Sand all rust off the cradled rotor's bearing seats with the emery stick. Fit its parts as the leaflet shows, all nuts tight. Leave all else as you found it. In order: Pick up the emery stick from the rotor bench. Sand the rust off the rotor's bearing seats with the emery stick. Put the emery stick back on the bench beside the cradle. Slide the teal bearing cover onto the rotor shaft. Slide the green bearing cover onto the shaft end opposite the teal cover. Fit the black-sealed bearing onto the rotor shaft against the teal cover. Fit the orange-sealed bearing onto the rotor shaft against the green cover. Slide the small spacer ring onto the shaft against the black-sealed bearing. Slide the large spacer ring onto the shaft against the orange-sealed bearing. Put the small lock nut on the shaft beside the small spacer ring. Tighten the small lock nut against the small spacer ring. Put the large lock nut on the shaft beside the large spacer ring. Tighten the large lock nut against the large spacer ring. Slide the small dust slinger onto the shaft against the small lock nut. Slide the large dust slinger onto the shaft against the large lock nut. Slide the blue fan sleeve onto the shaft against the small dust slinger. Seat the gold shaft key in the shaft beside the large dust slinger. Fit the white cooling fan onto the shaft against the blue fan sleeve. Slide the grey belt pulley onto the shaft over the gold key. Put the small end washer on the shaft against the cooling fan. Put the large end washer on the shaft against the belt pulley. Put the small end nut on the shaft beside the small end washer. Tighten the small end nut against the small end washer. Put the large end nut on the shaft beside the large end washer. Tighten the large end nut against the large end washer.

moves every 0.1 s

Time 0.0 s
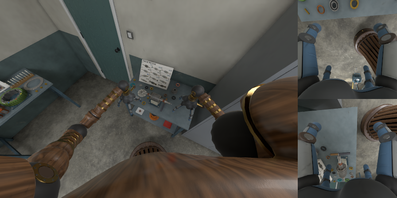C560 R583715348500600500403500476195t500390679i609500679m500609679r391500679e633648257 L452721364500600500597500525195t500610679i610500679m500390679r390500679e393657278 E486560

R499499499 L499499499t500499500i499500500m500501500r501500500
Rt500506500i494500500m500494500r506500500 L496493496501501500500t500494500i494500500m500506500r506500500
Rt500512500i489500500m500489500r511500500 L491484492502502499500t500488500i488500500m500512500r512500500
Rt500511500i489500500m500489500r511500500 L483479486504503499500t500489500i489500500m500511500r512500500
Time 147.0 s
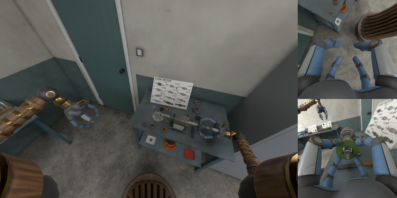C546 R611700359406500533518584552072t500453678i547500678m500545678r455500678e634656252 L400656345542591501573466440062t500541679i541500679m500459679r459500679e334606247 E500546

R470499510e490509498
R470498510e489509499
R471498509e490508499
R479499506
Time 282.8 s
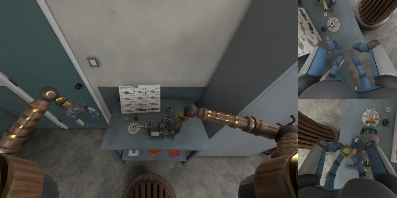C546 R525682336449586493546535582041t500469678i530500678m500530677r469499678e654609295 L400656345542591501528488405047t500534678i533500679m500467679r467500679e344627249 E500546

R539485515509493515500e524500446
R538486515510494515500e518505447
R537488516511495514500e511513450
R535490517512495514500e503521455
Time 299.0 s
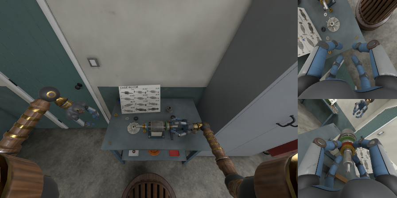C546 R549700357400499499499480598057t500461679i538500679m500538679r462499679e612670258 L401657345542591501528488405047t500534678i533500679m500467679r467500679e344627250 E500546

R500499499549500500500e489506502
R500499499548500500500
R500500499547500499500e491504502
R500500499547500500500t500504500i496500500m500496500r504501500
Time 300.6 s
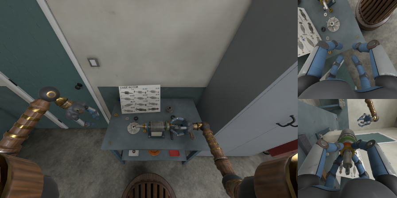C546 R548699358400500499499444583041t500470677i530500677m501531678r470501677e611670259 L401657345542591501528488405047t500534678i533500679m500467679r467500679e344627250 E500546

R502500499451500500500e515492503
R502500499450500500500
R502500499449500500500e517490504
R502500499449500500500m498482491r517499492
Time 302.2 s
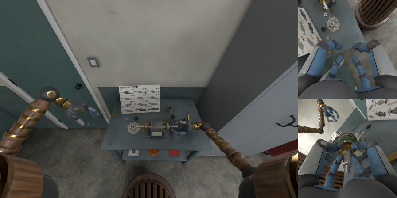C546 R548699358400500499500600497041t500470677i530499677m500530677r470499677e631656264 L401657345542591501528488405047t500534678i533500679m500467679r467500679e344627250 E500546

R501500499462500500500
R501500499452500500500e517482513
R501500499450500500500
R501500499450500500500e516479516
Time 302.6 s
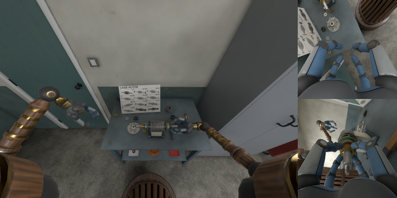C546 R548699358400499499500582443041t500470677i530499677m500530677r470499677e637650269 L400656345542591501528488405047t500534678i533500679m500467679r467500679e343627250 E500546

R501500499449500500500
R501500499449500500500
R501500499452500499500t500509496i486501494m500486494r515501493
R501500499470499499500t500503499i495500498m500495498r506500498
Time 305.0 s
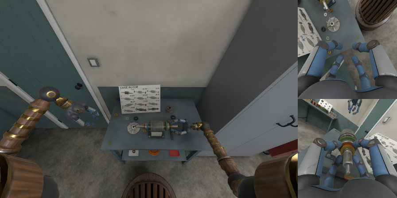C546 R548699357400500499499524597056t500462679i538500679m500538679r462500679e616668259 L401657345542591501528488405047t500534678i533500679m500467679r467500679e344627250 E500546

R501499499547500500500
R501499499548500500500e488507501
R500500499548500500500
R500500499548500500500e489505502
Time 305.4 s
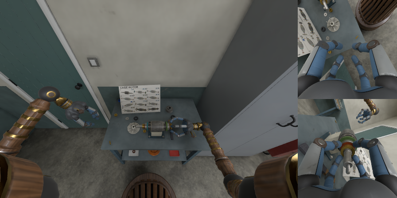C546 R549699357400499499499454589056t500462679i538500679m500538679r462500679e610671258 L400657345542591501528488405047t500534678i533500679m500467679r467500679e344627250 E500546

R500499499548500500500
R501499499548500499500t500504500i496500500m500496500r504500500e490504502
R500499499548500500500t500510500i490500500m500490500r509500500
R500499499542500500500t500511500i489500500m500489500r511500500e493503502
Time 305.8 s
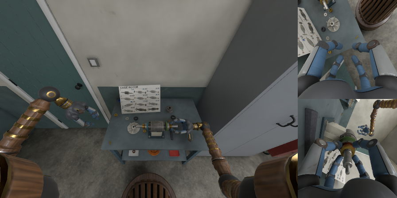C546 R548699358400499499500404526049t500466679i535500679m500535679r465500679e605673258 L401657345542591501528488405047t500534678i533500679m500467679r467500679e344627250 E500546

R500500499523500500500t500503499i495500498m500494498r505500498
R501500499505500500500t500506496i489500494m500487493r511500494
R500500499498500500500t500512493i482500490m501479489r519500490
R501500499497500500500t500513493i481500490m501478489r520501490
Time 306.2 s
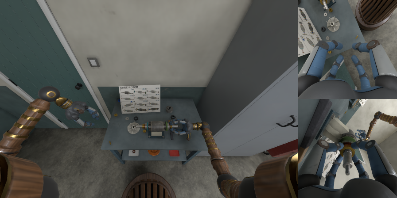C546 R548699358400499499501400507042t500470678i531500678m500532679r469500678e604674259 L401657345542591501528488405047t500534679i533500679m500467679r467500679e344627250 E500546

Rt500512494
Rm500479489
hold
hold
R502500498479500500500
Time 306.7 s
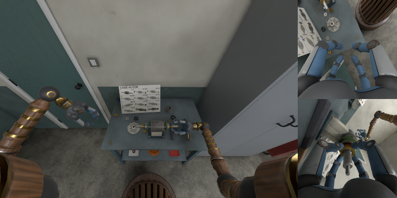C546 R548699358400499499501401513041t500471677i530500678m500531678r470500678e604673259 L401657345542591501528488405047t500534678i533500679m500467679r467500679e344627250 E500546

R502500498459500500500e510496500
R502500499452500500500
R502499499452500500500e514493502
R502500499452500500500
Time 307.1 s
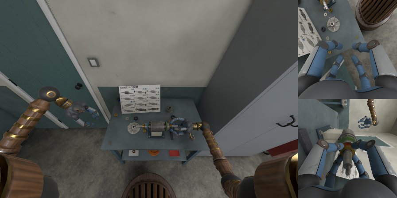C546 R548699358400500499500427568041t500471678i530499678m500531678r470500678e609672258 L401657345542591501528488405047t500534678i533500679m500467679r467500679e344627250 E500546

R502500499451500500500
R502500499450500500500e515492503
R502500499450500500500
R502500499450500500500e517491504
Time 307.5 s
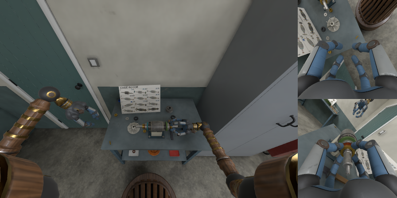C546 R548699358400500499499493600041t500470678i531499678m501531678r470500677e614669259 L401657345542591501528488405047t500534678i533500679m500467679r467500679e344627250 E500546

R502500499449500500500
R502500499449500500500e517489505
R502500499449500500500i481502491m498479490r517500492
R502500499449500500500e518487506
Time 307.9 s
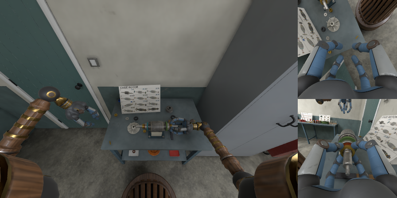C546 R548699357400500498499564577041t500470678i531499678m501531678r470500677e621664260 L401657345542591501528488405047t500534678i533500679m500467679r467500679e344627250 E500546

R502500499449500500500
R502500499450500500500e518486508
R502501499450500500500
R501501499449500500500e518484510
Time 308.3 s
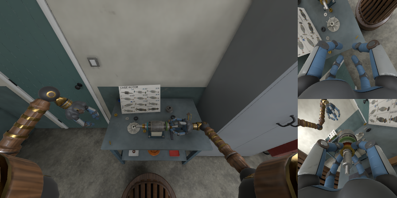C546 R548699358400499498499600501041t500470678i530499678m500530678r470499678e629659263 L401657345542591501528488405047t500534678i533500679m500467679r467500679e344627250 E500546

R501500499449500499500
R502500499449500499500e518481511
R501500499449500500500
R501500499449500500500e516480515
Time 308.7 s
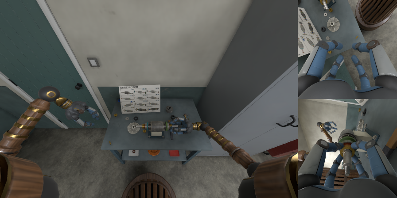C546 R548699358400499499500579438041t500470678i530499678m499530678r470499678e636651268 L400657345542591501528488405047t500534678i533500679m500467679r467500679e344627250 E500546

R501500499449500500500m500480490r518502491
R501500499450500499500
R501500499451500499500t500511495i484501492m501482491r517502492e513478518
R501500498465500500500t500505498i493501497m500492497r508501497
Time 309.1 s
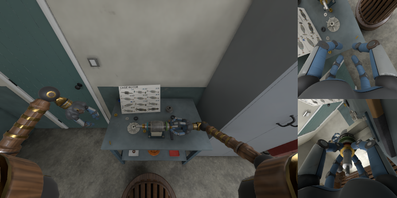C546 R548699358400500499501508400041t500470678i530499678m500531678r469499678e642643274 L400657345542591501528488405047t500534679i533500679m500467679r467500679e344627250 E500546

Rt500499500i500501500m499500500r500499500e501498503
R502500499499500500500i501500500m500501500r499500500e497506497
R501500499504500500500t500499500i502500500m500501500r499500500e495508495
R501499499518500499500t500498499i502500499m500502499r499500499e492512492
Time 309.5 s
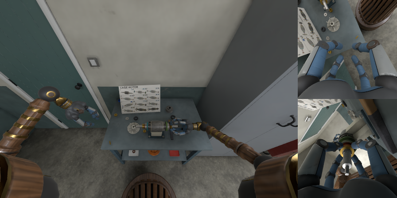C546 R548699357400499499501504400045t500468678i532499678m499533679r467499679e642643274 L400656345542591501528488405047t500534678i533500679m500467679r467500679e343627250 E500546

R500499499537500500500t500496500i504500500m500504500r497500500
R500499499548500500500t500497500m500503500r497500500e484520487
R500500499550500500500t500498500m500503500
R500500499550500500500t500498500i502500500m501502500r498501500e484518490
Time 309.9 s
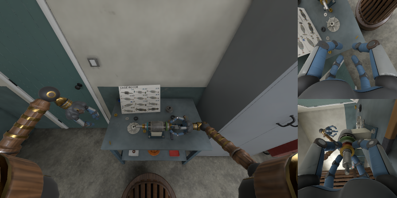C546 R548700358400500499501571429052t500464678i535499678m499536678r464499678e636651267 L400657345542591501528488405047t500534678i533500679m500467679r467500679e343627250 E500546

R500500499550500500500t500498501i502501501
R500499499551500500500i502501501m501502501r498501501
R500499499550500500500e482515493
R500499499550500500500i501500500
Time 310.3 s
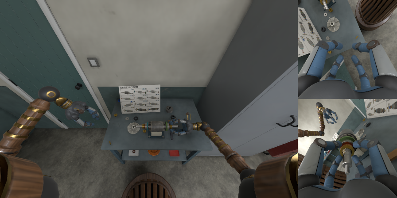C546 R548699358400500499500600498056t500462679i537500679m500538679r462500679e628659262 L400657345542591501528488405047t500534678i533500679m500467679r467500679e344627250 E500546

R500499499550500500500e483513496
R500500499550500500500
R500500499549500500500t500499500e484511499
R500499499535499500500
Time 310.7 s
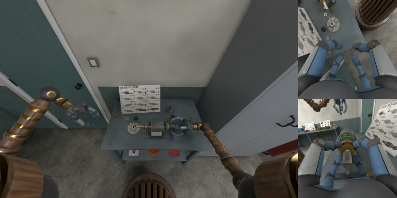C546 R548700358400500499499575566056t500462679i538500679m500538679r462500679e621665260 L400657345542591501528488405047t500534678i533500679m500467679r467500679e344627250 E500546

R501499499515499500500
hold
hold
R500499499520500500500
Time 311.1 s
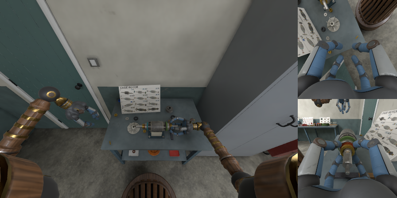C546 R548700358400500499499568573057t500461679i538500679m500538679r462500679e620665260 L400657345542591501528488405047t500534678i533500679m500467679r467500679e344627250 E500546

R500499499542500500500e486509498
R500499498550500500500
R501499499550500500500e486508500
R500500499549500500500
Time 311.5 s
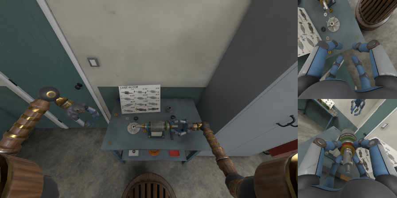C546 R548699358400500499499500600057t500461679i538500679m500538679r462500679e613669258 L401657345542591501528488405047t500534678i533500679m500467679r467500679e344627250 E500546

R500500499548500500500e488506502
R500499499548500500500
R501499499548500500500e490504502
R501499499548500500500
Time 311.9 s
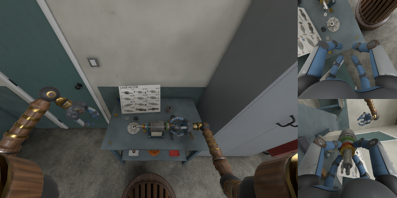C546 R548699358400500499500440580057t500461679i538500679m500538679r462500679e607672258 L401657345542591501528488405047t500534678i533500679m500467679r467500679e344627250 E500546

R500500499548500500500t500501500m500498500r502500500e492504503
R500500499548500500500t500507500i494500500m500493500r508500500
R501499499547500500500t500512500i489500501m500488500r512500500
R500499498534500500500i489500500m500494499r506500499e495501502
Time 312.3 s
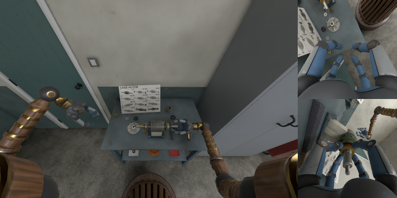C546 R548699358400499499501401513044t500469680i532500680m500532680r468500680e603674258 L400656345542591501528488405047t500534678i533500679m500467679r467500679e344627250 E500546

R500500499515500500500t500502500i494500500m500499499r502500499
R500500499502500500500t500504497i494500496m500491496r509500496
R500499499497500500500t500510494i486499492m501482492r518500492
R500499499484500500500t500511495i484499492m501480492r519500492e514495500
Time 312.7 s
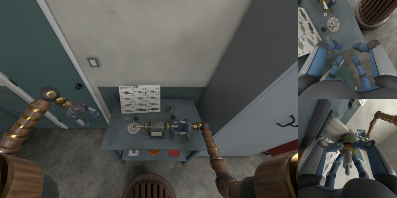C546 R548699358400499499501401511042t500470679i531500679m500531679r469500679e603674259 L401657345542591501528488405047t500534678i533500679m500467679r467500679e344627250 E500546

R500500499466500500500t500512495i482500492m500480491r520500491e522491500
R501500498455500500500t500514493i479501489m499477489r522500489
R501500498452500500500t500515493i478502489r523499489e514493502
R500500499452500500500m498476488
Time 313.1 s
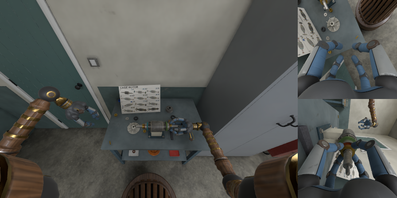C546 R548699358400499499500423564041t500471678i531499679m501531679r470501679e610671258 L400657345542591501528488405047t500534678i533500679m500467679r467500679e344627250 E500546

R500499499451499500500e515492504
R500499499452500500500
R500500499460500500500
R501500499469500500500
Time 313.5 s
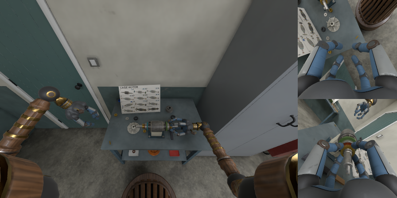C546 R548699358400500499499487599041t500471678i531499679m501531679r471501679e615668259 L400656345542591501528488405047t500534678i533500679m500467679r467500679e343627250 E500546

R501500499472500500500
R500500499473500500500
R500500499473500500500i478503489m497476489r522498489
R500500499473500500500
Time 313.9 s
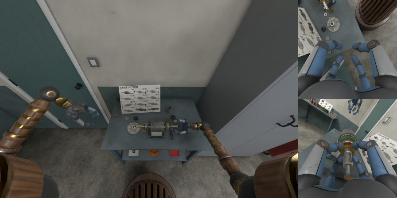C546 R548699357400500499499529596041t500470678i531499679m501531679r471501679e618666259 L400656345542591501528488405047t500534678i533500679m500467679r467500679e343627250 E500546

R500500499473500500500
R500500499473500500500e510493504
R500500500473500500500m495477488r522497489
R500500499475500500500t500510495i484504493m496483493r515497493
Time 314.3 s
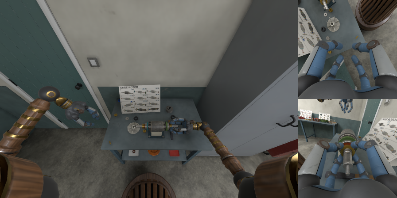C546 R548699358400500499499564577040t500470679i531497679m503530679r471502679e622664260 L400656345542591501528488405047t500534678i533500679m500467679r467500679e344627250 E500546

R501500499485500500500t500503498i495502498m498495498r505498498
R501500499496500500500t500499500i501502500m499501500r499499500
R501500499501500500500t500499500i501502500m498502500r498499500
R501499499502500500500t500499500i501502500m499502500r498499500
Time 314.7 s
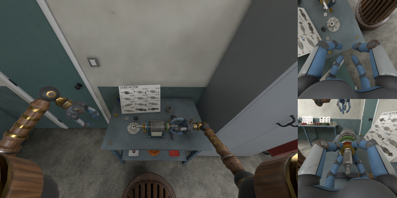C546 R548699357400500499499569572045t500468679i534498679m503532679r469502679e623663260 L400656345542591501528488405047t500534678i533500679m500467679r467500679e344627250 E500546

Rt500498500i502501500m499503500r498499500
R500500499501500500500t500494500i506501500m499506500r493499500
Ri505501500
Ri503501500m498504500r495499500
